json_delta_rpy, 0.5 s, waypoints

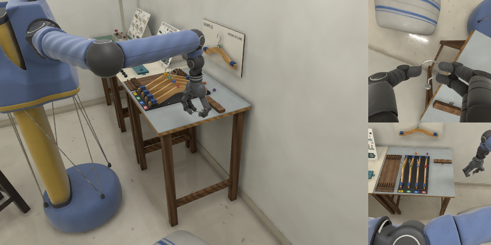R 651 -618 951, -1 -1 -100, -38 93 0, 32, tips 0 -29 159, 15 27 160, -15 25 160. Base. Camera 152 -1672 1651, 32 78 -54, 91 -40 -4

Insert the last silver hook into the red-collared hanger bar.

{"arm": {"position": {"x": 19.4, "y": 91.0, "z": 75.0}, "rotation": {"roll": -1.2, "pitch": 3.1, "yaw": -34.2}, "grip": 0.12, "thumb": {"thumb_x": 0.0, "thumb_y": 5.1, "thumb_z": -2.1}, "index": {"index_x": 0.0, "index_y": -5.8, "index_z": -2.6}, "middle": {"middle_x": 0.0, "middle_y": -2.7, "middle_z": -1.0}}}
